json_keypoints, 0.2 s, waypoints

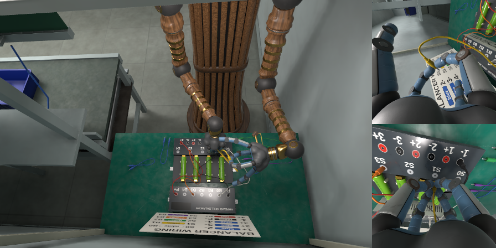R 523 -41 96, 18 1 -98, 57 82 11, 6, tips 0 -13 179, 14 0 178, 0 12 178, -11 0 178. L 677 17 412, 14 -96 -26, -65 10 -75, 5, tips 0 15 161, 115 0 177, 0 -9 159, -116 0 177. Base. Camera 934 -63 1466, -39 -11 -92, -4 99 -10
{"right": {"points": [501.3, -42.0, 213.5, 516.2, -51.4, 94.2, 530.8, -30.4, 97.1], "thumb": [0.0, -12.9, 178.7], "index": [14.3, -0.1, 178.3], "middle": [0.2, 12.4, 178.5], "ring": [-11.3, -0.2, 178.3]}, "left": {"points": [660.2, 131.3, 442.8, 669.4, 18.0, 402.5, 685.6, 15.4, 421.3], "thumb": [0.0, 15.2, 161.3], "index": [115.4, -0.2, 177.0], "middle": [0.3, -9.4, 159.2], "ring": [-115.8, 0.0, 177.3]}, "base": [0.0, 0.0, 0.000]}

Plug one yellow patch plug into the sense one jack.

{"right": {"points": [500.6, -42.7, 213.4, 517.6, -49.4, 94.4, 528.9, -33.0, 96.8], "thumb": [0.0, 3.4, 168.7], "index": [-9.7, -0.2, 163.3], "middle": [0.2, -11.9, 162.7], "ring": [12.7, -0.1, 162.3]}, "left": {"points": [698.6, 89.5, 384.4, 678.0, -23.5, 348.2, 693.0, -28.4, 360.5], "thumb": [0.0, 4.3, 153.2], "index": [116.2, -0.2, 176.9], "middle": [-0.5, 4.7, 148.1], "ring": [-116.1, 0.0, 176.8]}, "base": [0.1, -0.4, 0.000]}
